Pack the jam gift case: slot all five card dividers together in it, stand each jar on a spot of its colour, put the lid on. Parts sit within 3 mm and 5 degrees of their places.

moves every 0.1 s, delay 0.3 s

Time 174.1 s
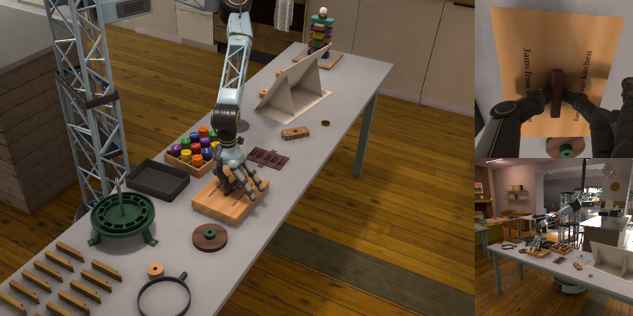C536 R498771596505600497585494448011t500486675i530610669m500520678r470608669e502643697

R486466534r500492504e508475532
R481479543501502501500i500494503e507480539
R478491549501502501500i500494502e504488539
R478496550500502500500i500495502r500497501e502491540
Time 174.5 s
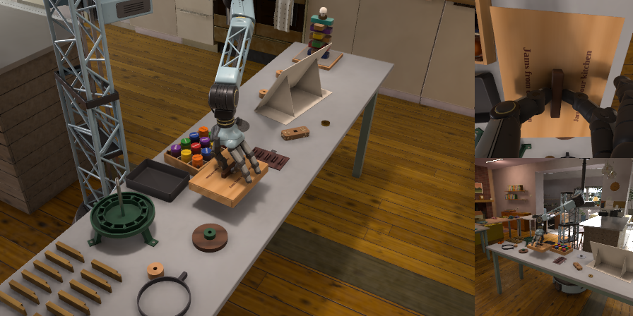C536 R496755601505600497585494447011t500486675i530601673m500520678r470600674e505634704

R477501550500502500500e501492541
R477503550501502501500e499496538
R477503550501502501500e498494538
R478502550501502501500e496496538
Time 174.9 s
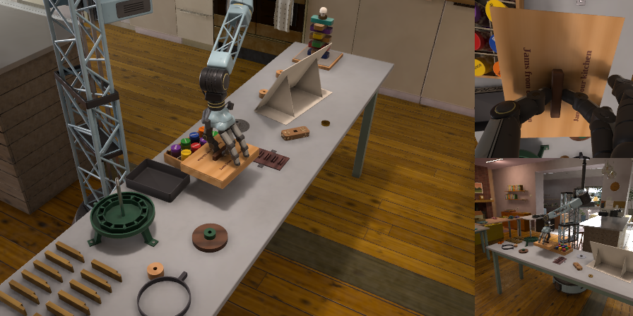C536 R487752620506600496583493445011t500486675i530595676m500520678r470595676e506627720

R478503550501502501500
R478504550501502501500
R479505547500502500500
R480506542e491503534
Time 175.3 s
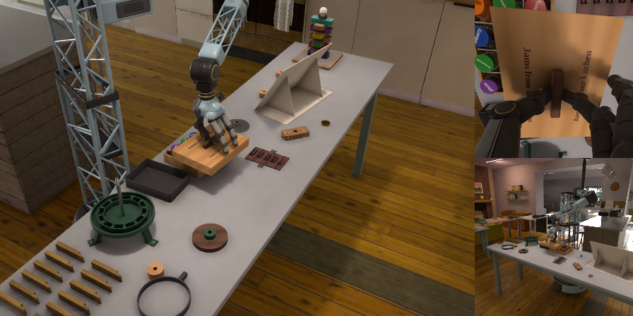C536 R478753641505600497581494442011t500486675i530594676m500520678r470594676e505625736

R485506533
R489506523
R495503510
R498501503
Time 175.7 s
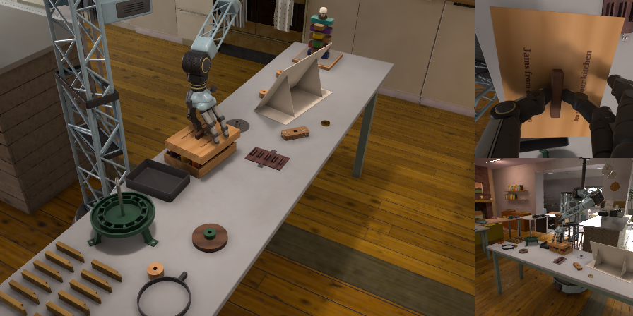C536 R469756661505600496580494441011t500486675i530594676m500520678r470594676e501625755

hold
hold
R498504502
R497508504
R497512504500501500500
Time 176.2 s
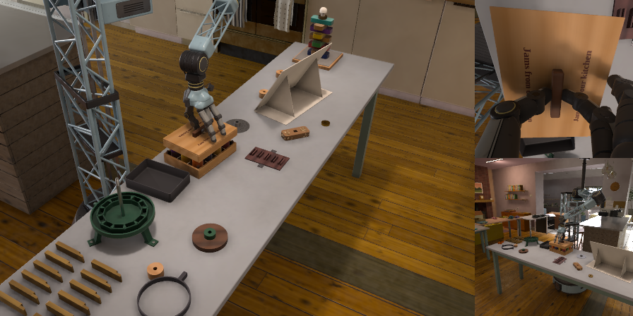C536 R467757663505600497580494441011t500486675i530594676m500520678r470594676e501626757

R499513502
R500513501
R500513500
R499512500
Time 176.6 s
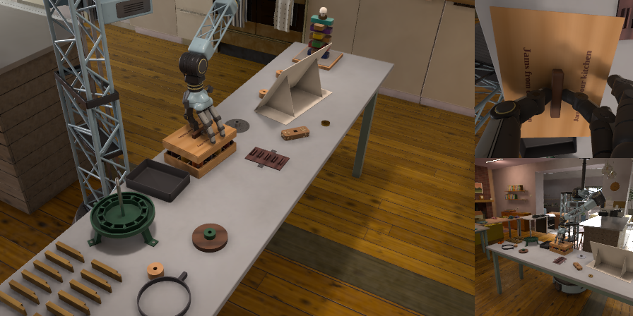C536 R467761665505600497580494440011t500486675i530594676m500520678r470594676e500629757

R499511500
R500506500
R500502500
hold
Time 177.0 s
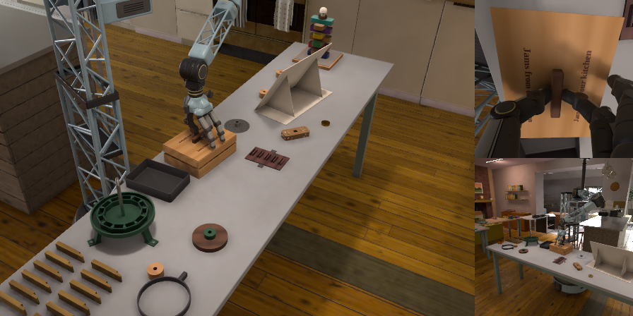C536 R466766665505600497580494440011t500486675i530594676m500520678r470594676e500633756

hold
Rt500509496m500484494
R500500500t500501500m500499500
Rt500499500m500501500
hold
Rt500499500
R500499500t500499500m500500499
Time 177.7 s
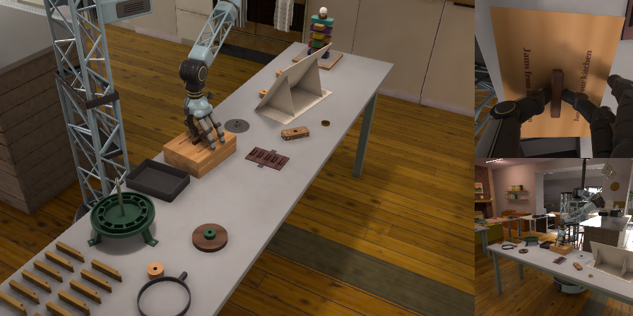C536 R466767665505600497580494440013t500485676i530594676m500522678r470594676e500633756

R500492500t500495500i500502499m500504500r500502499
R499483500t500490500i500515492m500505500r500515492
R496469502i500520489m500504500r500520489
R492459504t500494500i500517490m500501500r500517490
R488455506t500498500i500514490m500498500r500514490
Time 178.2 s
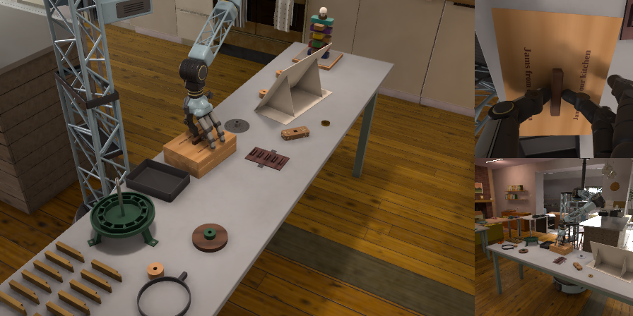C536 R466765665505600497580494440019t500482676i530595676m500524678r470595676e500632756

R485457507i500512491m500497500r500512491
R488465506m500496500e498478510
R491476504i500505496r500505496e499484507
R495488502i500502498r500502498e500491502
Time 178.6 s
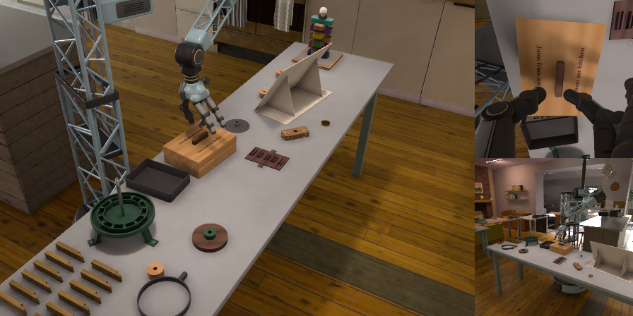C536 R463749666505600496580494440028t500475676i530617663m500526678r470617663e500621759

Re500497500
hold
hold
hold
